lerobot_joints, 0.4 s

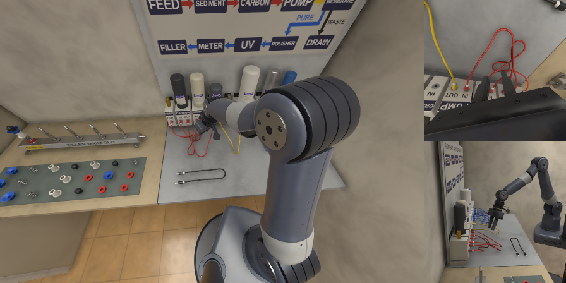R joints -46 33 87 9 39 -22, 409 399 134, 17 32 -93, -89 46 -1, 28. Torso joints 503. Base. Head 23 54. Camera 8 183 678, 54 23 -81, 39 -92 0
{"j1.pos": -46.5, "j2.pos": 33.4, "j3.pos": 86.9, "j4.pos": 8.7, "j5.pos": 39.4, "j6.pos": -22.2, "grip.pos": 26, "t1.pos": 502.7, "forward.pos": 0.0, "left.pos": 0.0, "turn_left.pos": 0.0, "pan.pos": 23.1, "tilt.pos": 54.3}

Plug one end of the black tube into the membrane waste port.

{"j1.pos": -54.7, "j2.pos": 30.1, "j3.pos": 97.8, "j4.pos": 22.5, "j5.pos": 37.6, "j6.pos": -56.6, "grip.pos": 29, "t1.pos": 502.7, "forward.pos": 0.0, "left.pos": -0.1, "turn_left.pos": 0.0, "pan.pos": 22.9, "tilt.pos": 54.2}
